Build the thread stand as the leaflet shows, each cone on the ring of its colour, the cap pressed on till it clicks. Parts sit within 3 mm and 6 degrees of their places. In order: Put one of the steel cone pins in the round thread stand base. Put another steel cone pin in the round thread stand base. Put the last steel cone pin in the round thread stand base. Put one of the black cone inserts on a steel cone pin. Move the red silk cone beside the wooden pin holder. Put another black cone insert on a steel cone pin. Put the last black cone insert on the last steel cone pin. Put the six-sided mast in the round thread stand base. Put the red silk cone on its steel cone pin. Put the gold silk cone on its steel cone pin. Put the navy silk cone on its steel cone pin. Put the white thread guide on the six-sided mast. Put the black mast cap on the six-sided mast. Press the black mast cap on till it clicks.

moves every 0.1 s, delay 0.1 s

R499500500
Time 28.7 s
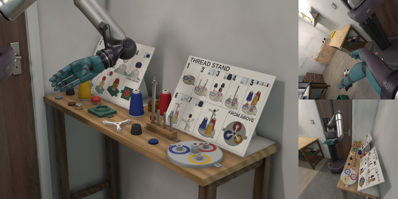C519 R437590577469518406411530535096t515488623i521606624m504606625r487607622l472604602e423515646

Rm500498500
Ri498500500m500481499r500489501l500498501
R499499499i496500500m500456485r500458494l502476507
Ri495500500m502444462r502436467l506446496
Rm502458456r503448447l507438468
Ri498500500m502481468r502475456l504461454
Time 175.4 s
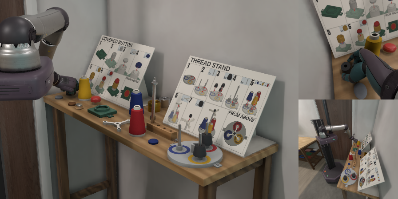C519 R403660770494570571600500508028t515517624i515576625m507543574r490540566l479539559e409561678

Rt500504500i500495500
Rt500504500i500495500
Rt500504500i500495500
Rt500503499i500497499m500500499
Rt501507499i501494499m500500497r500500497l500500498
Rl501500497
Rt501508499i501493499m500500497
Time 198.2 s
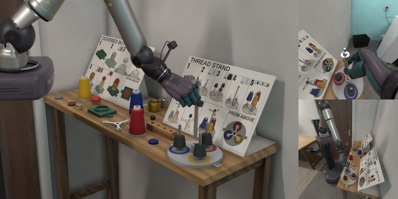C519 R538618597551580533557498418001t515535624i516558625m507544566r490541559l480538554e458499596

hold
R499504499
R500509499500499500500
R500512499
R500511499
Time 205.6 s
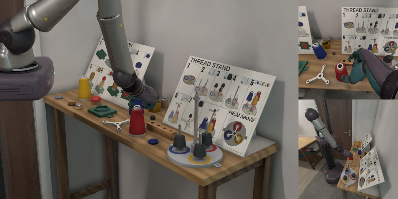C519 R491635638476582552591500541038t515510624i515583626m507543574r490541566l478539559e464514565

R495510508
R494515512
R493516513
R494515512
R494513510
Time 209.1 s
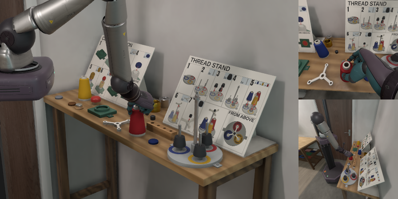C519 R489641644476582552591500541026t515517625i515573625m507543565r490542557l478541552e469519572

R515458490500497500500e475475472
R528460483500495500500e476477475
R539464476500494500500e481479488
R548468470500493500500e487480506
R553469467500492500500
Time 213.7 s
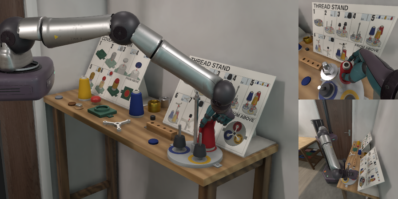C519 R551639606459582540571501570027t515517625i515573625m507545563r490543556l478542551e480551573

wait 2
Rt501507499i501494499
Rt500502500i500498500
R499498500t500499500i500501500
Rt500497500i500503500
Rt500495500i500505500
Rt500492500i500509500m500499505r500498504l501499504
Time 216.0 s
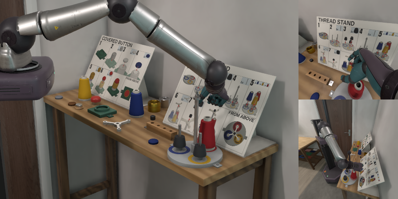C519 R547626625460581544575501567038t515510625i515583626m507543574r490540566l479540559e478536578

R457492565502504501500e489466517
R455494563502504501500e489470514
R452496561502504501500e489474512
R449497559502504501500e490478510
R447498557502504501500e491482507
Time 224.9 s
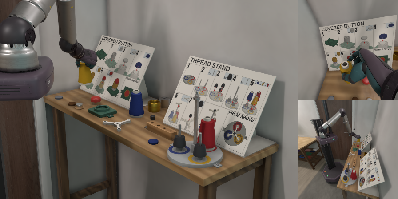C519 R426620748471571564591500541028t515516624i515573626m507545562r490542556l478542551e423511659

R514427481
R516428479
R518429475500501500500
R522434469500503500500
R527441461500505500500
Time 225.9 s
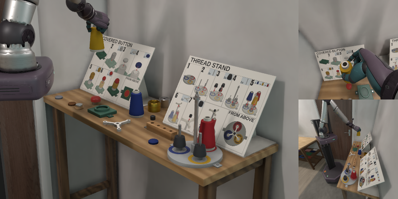C519 R445577722478571567595500531028t515516624i515573626m507545562r490542556l478542551e413479621

R542497436500513500500
R542499436500513500500
R542499436500513500500
R541500436500513500500
R541500436500513500500
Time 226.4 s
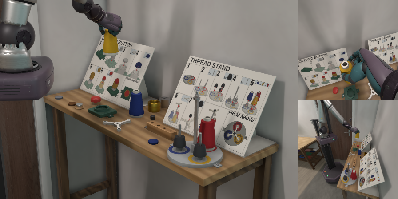C519 R462576698489571570599500515028t515516624i515573626m507545562r490542556l478542551e412476607

R541499436500513500500
R541499436500513500500
R542499436500513500500
R542500436499514500500
R542499436499514500500
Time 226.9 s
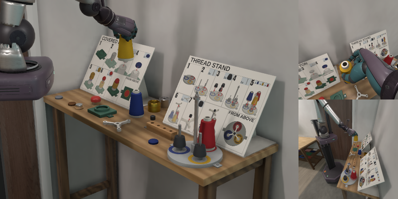C519 R479576674502570571600500497028t515516624i515573626m507545562r490542556l478542551e410474598

R541499436499514500500
R541499435500513500500
R541499435500513500500e505500492
R542499435500513500500e508501492
R542499436500513500500
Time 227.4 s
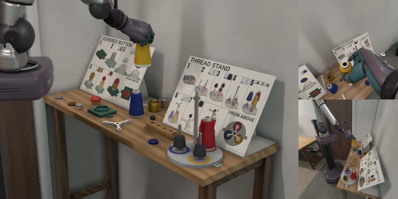C519 R496576650514571569598501480028t515516624i515573626m507545562r490542556l478542551e410474593

R542499436500514499500
R542498436500514499500
R541499436500514500500
R541498437500513500500
R541499437500513500500
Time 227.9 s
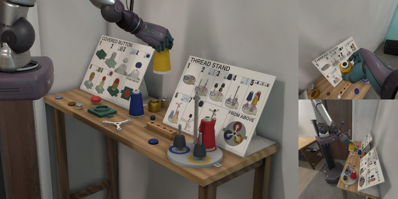C519 R512576626526571566593501463028t515516624i515573626m507545562r490542556l478542551e415475589

R542499437500513500500
R542499436500514500500
R542499436500514500500
R541499436499514499500
R541498437499513499500
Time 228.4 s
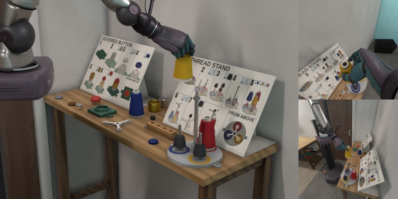C519 R529576602537571560585501447028t515516624i515573626m507545562r490542556l478542551e424478582

R540502438499514499500
R539509439500514500500
R532524449500513500500
R519542465500512500500
R504556487500509500500
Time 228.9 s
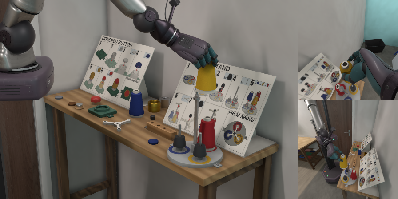C519 R545580579547571553575501433028t515516624i515573626m507545562r490542556l478542551e434483575

R491563506e546525539
R484561515
R483556517
R486547513499501499500
R490538508
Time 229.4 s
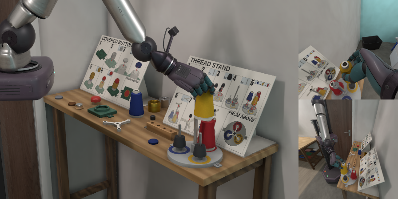C519 R542603581550571550570501429028t515516624i515573626m507545562r490542556l478542551e450493586

R494526504
R496516502
R498508501
hold
R499501500
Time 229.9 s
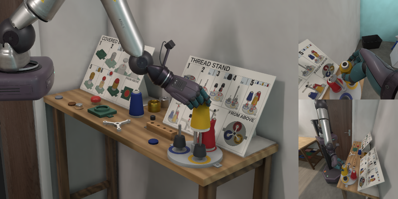C519 R541612583550571549570500429028t515516624i515573626m507545562r490542556l478542551e457499589

hold
hold
hold
hold
hold
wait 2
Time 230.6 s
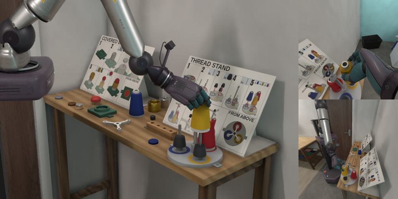C519 R540612583550571549570500429028t515516624i515573626m507545562r490542556l478542551e457499589

R498499500
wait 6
R500501499
R500503498501500500500
R500506497
R500508498
R499510499
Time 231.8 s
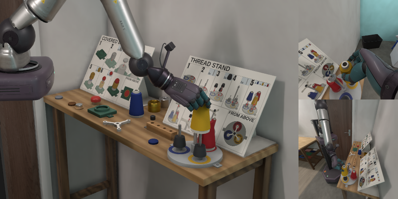C519 R541614583550571550570501429028t515516624i515573626m507545562r490542556l478542551e458500589

R499512499
R499518499
R499524499
R499532499
R499537500e523531504
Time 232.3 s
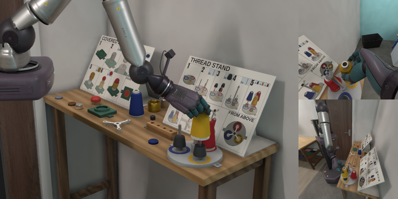C519 R541620582550571550570501429028t515516624i515573626m507545562r490542556l478542551e462504588

R498539500
R499537500
R498532500
R499526499
R499519499
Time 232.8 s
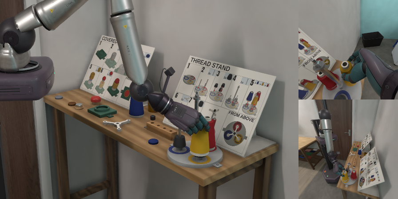C519 R541634582550571550570501429028t515516624i515573626m507545562r490542556l478542551e470516589

R499515499
R499509500
hold
hold
hold
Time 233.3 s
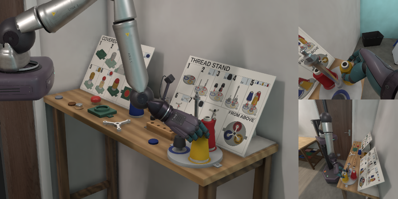C519 R541639582550571550570501429028t515516624i515573626m507545562r490542556l478542551e473521588

hold
Rt501505500i500495499
R499499500t499500500i499500500
Rt500498500i500502500
Rt500496500i500504500
Rt501492500i501511500m500499503r500499502l500499501
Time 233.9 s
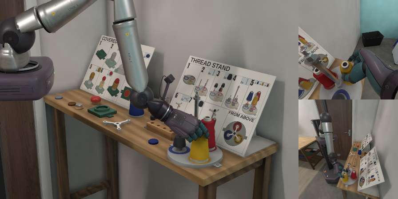C519 R541639582550571550570501429030t514514624i514574626m507545562r490542556l478542551e473521589

Rt501494500m500499506r500497503l501498505
Rt500498500i500506500m500500507r500498506l500499503
Rt500501500m500500506r500499504l501498505
R499498499m499500505r500500503l501499504
Rt500501500m499499504r500500502l501499504
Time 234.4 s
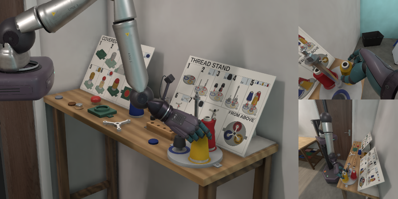C519 R541639582550571550570501429040t515509624i515584626m507544570r490540561l478540556e473521589

R496493496m500499503r500500502l500500502
R490486491r500500502
R481479491r500500502l500500501
R472475497500499500500r500500502
R465478513500498500500
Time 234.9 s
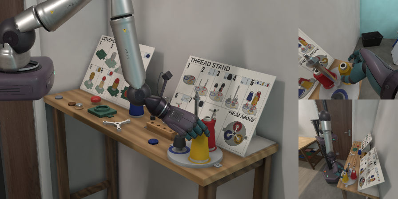C519 R538635580550571550570501429039t515510624i515584626m506543574r490540565l479539559e471518587

R462485533500496500500e489481520
R461491550500495500500e492487531
R460496560500495500500e493491538
R460497563500495500500e493493540
R460498564500494500500e492495541
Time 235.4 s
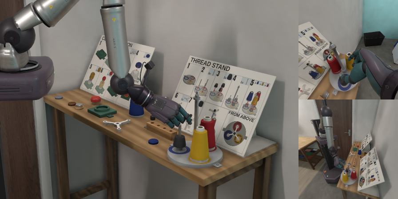C519 R524630595548571552573501432039t515510624i515584626m506543574r490540566l479539560e467510594

R461498565500493500500
R463499566500493500500
R464499567500493500500
R465499567499492500500
R466499567499491500500
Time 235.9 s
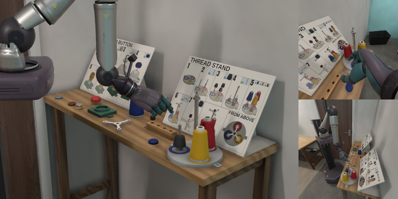C519 R509630621543571556579500439039t515510624i515584626m507543574r490540566l479539560e463508610

R468499568500491500500
R469499568500490500500
R469499568500490500500e480500539
R469499569500490500500
R469499569500490500500
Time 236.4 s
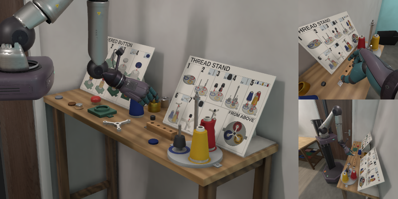C519 R497630647536571560586500449039t515510624i515584626m506543574r490540566l479539560e457508625

R470500569500490500500
R470500569500490500500
R472502566500491500500
R475505563500491500500
R482509554
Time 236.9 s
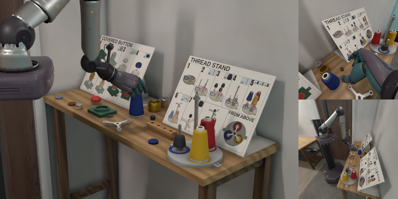C519 R486630674528572564592500460039t515510624i515584626m506543574r490540566l479539560e449509638

R490513541500495500500
R497513527
R500510515
hold
R500502503500500500500
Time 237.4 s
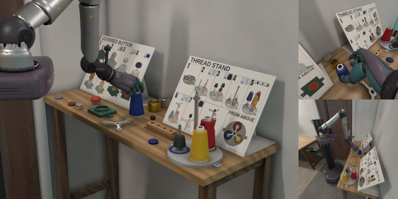C519 R483635688525572565594500465039t515510624i515584626m507543574r490540566l479539560e447514645

R499500500
hold
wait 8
R501504502
R503510506e500510508
R504514510
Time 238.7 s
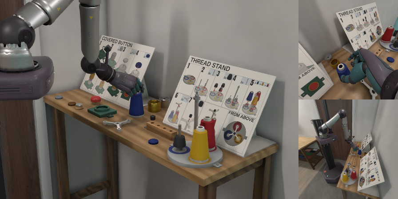C519 R483635689525572565594500465039t515510624i515584626m507543574r490540566l479539560e447515646

R505516513
R504515512
R504513510500500500500
R502509507
R501506504
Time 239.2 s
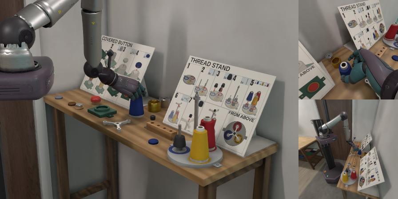C519 R486642694524572565594500465039t515510624i515584626m506543574r490540566l479539560e448521650

hold
hold
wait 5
Rt500504500i500496500
hold
Rt500504500i500496500
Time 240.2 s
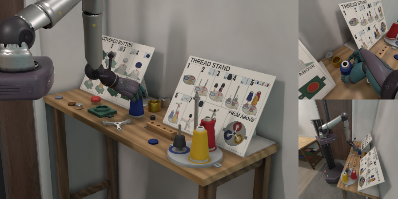C519 R486643694524572565594500465038t515511624i515583626m506543574r490540566l479539560e448522651

Rt500504500i500495500
Ri500495500
Rt500504500i500495500
Rt500504500i500494500
Rt500504500i500494500
